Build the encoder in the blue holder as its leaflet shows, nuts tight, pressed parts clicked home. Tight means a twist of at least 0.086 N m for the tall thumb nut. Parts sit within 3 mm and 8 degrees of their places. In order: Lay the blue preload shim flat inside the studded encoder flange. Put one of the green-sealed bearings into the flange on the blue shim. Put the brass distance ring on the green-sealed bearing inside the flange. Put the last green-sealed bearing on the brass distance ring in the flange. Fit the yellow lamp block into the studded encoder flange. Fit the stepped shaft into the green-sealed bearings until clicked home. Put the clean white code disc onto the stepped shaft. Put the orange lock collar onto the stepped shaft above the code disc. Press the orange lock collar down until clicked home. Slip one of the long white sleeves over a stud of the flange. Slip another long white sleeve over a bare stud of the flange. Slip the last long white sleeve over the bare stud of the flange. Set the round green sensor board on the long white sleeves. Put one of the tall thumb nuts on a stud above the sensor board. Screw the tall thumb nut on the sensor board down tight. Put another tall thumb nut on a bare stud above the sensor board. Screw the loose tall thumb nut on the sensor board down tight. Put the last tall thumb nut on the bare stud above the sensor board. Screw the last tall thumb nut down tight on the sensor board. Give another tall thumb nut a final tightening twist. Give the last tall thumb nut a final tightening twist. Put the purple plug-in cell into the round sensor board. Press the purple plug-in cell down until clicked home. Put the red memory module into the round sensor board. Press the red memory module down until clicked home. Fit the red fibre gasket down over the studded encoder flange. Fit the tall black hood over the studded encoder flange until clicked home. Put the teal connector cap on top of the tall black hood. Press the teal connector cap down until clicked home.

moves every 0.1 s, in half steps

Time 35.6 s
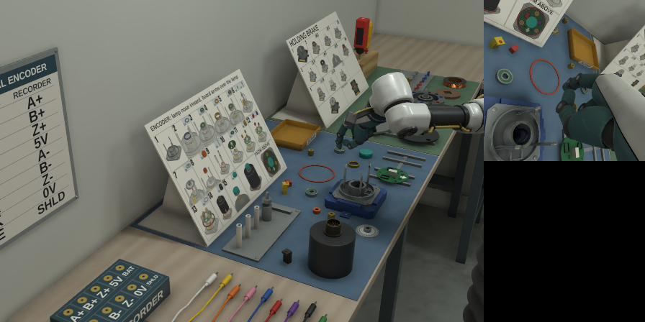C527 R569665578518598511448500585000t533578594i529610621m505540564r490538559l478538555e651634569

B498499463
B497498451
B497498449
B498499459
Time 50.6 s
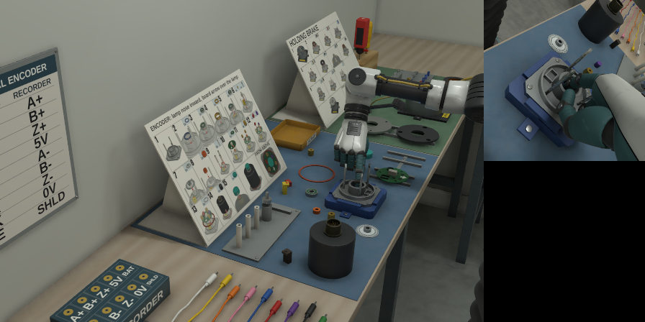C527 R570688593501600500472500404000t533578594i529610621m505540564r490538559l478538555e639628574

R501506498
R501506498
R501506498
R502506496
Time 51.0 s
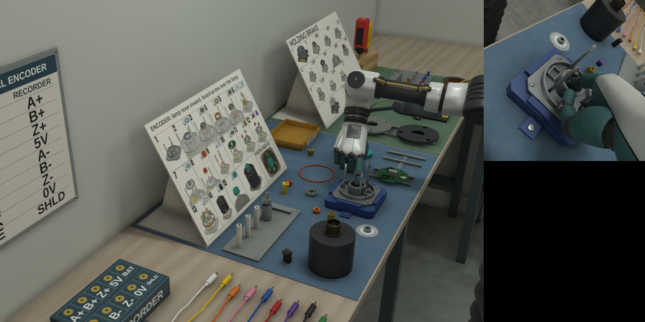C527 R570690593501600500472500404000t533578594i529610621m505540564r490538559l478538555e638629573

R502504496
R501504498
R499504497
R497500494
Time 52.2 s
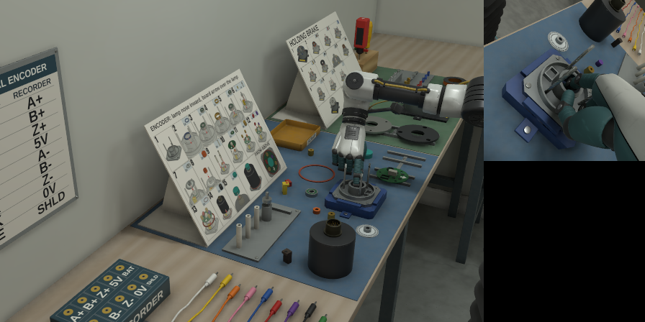C527 R569690592500600500472500404000t533578595i529610621m505540564r490538559l478538555e637630572

R503488499
R504488500
R504488500i500499500
R504488500
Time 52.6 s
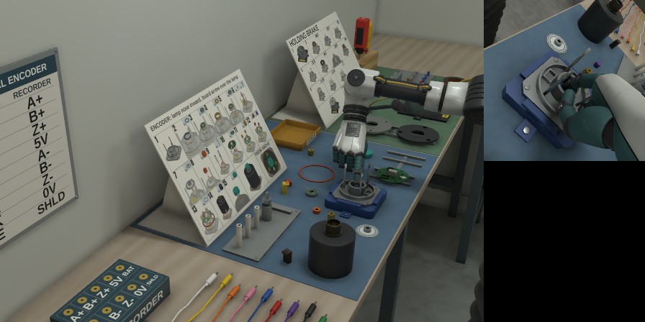C527 R569688592501600500472500404000t533578595i529610621m505540564r490538559l478538555e638629573

R503488499
R503488499
R501488498
R502488496
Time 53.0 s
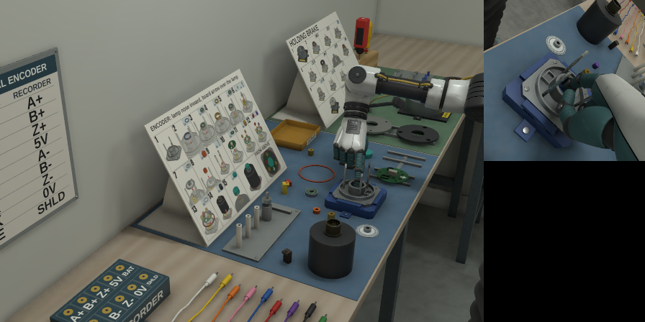C527 R570686592500600500472500404000t533578595i529609621m505540564r490538559l478538555e639628574

R502488496
R503490499
R503490499
hold
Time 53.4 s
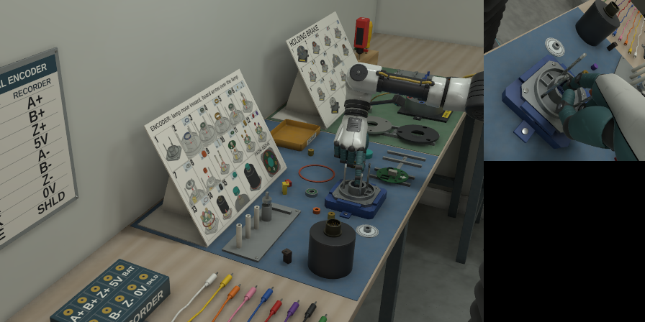C527 R570685592501600500472500404000t533578595i529609621m505540564r490538559l478538555e640627575

hold
hold
R501486498
R501474498
R501470498
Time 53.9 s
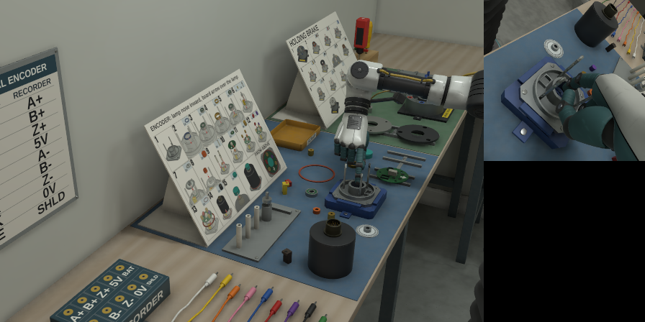C527 R570683592500600500472500404000t533578595i529609621m505540564r490538559l478538555e640626576

R500472496
R502480496
hold
hold
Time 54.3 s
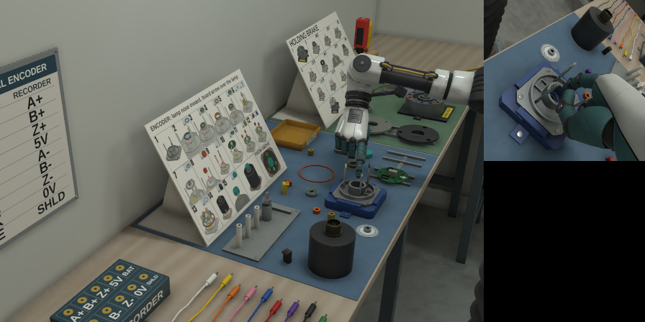C527 R570679592501600500472500404000t533578595i529609621m505540564r490538559l478538555e642625577

hold
R499490497
R499482497
R501478498
R501478498
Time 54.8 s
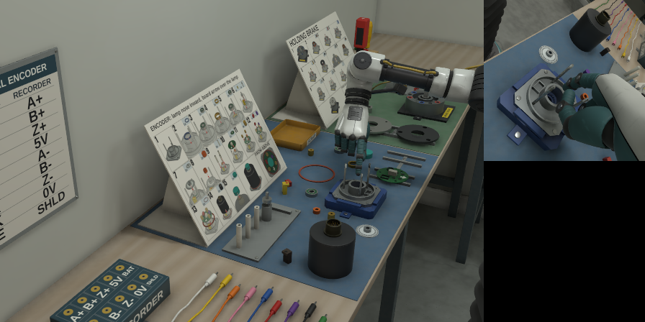C527 R570677592501600500472500404000t533578595i529609621m505540564r490538559l478538555e642624578

R501472498
R501464498
R502460496
R502462496
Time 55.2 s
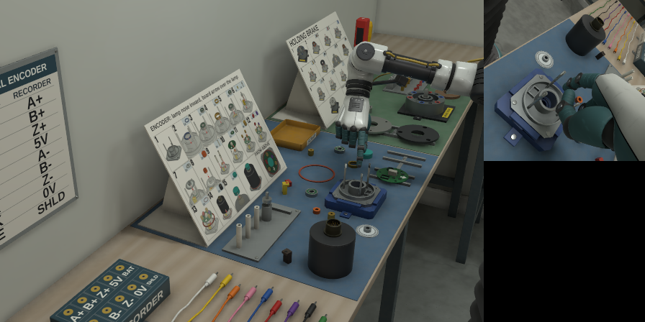C527 R570672592501600500472500404000t533578595i529609621m505540564r490538559l478538555e643621580

R502476496
hold
hold
hold
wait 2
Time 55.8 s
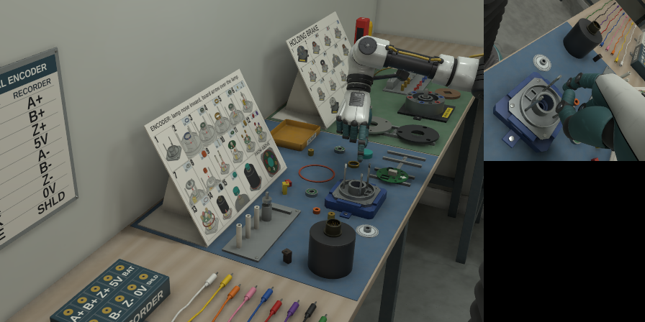C527 R570668592501600500472500404000t533578595i529609621m505540564r490538559l478538555e644619581

R499496497
hold
hold
hold
R499488497
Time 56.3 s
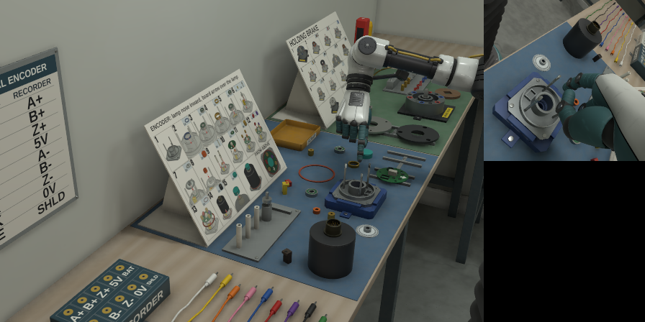C527 R570668592501600500472500404000t533578595i529609621m505540564r490538559l478538555e644619581

R501478498
R501480498
hold
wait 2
Rt500494508i498500501m500500501
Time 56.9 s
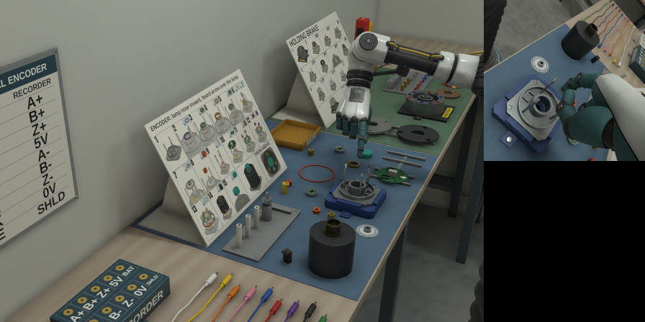C527 R570665592501600500472500404000t533578595i529610621m505540564r490538559l478538555e644618582

Rt497473523i494499502m500501503r500500501
Rt490438531i489497502m501501505r500500502l501500501
Rt487426522i490496502m501502508r500501505l501500502
Rt485436506i493496501l501501504
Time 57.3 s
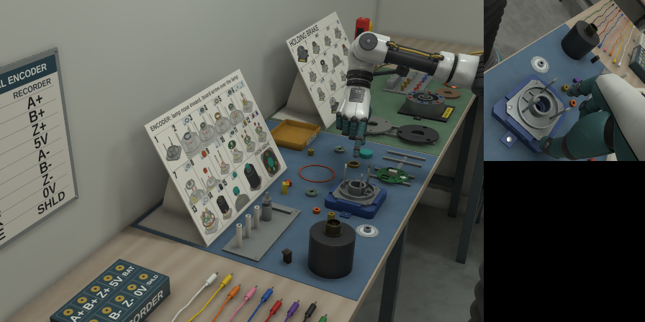C527 R570665592501600500472500404047t522513628i517607623m506542571r491538562l479538556e644618582

Rm500502505
Rt495484496
Rr500501501
Rr500501501l500501501
Rr500501501
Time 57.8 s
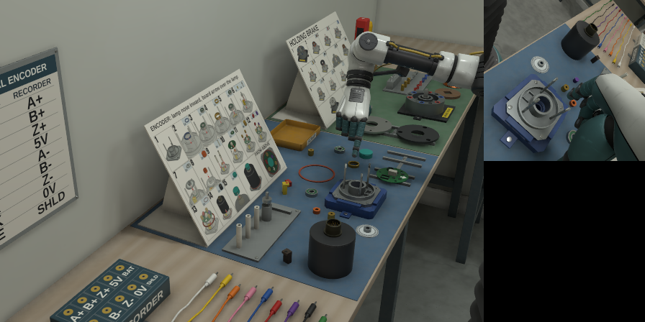C527 R570665592501600500472500404071t515488623i515604624m506543574r491540565l479539559e644618582

Rr500501502
hold
B500500507
B500501523
B500502540
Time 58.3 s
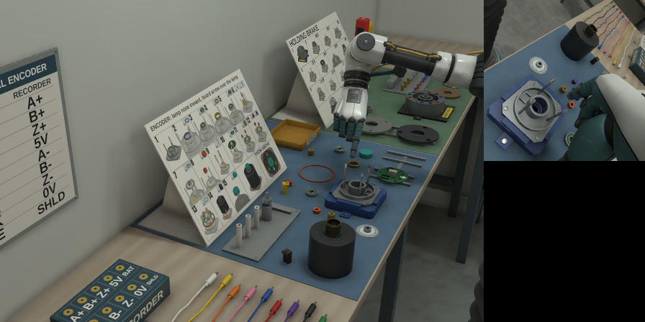C527 R567665590500600500475500403071t515488623i515604624m506543574r491540566l479539560e641618582

B500502550
B500502550
B501502538
B501501520
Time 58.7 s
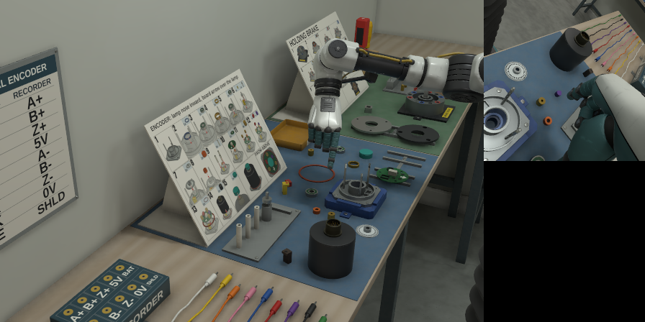C527 R550666576501600500488500401071t515488623i515604624m506543574r491541566l479539560e625618579

hold
hold
hold
R503496497
